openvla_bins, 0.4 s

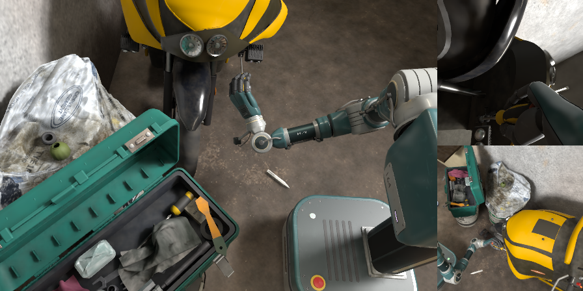R 82 -219 1088, 15 -89 44, -74 -40 -54, 18, tips 15 28 124, 23 64 125, 5 59 124, -12 58 122, -28 60 110. Camera 1361, 0 -50 -86

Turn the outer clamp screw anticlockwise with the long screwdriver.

128 123 131 128 128 128 7 128 129 127 128 128 128 128 128 128 128 128 128 128 128 128
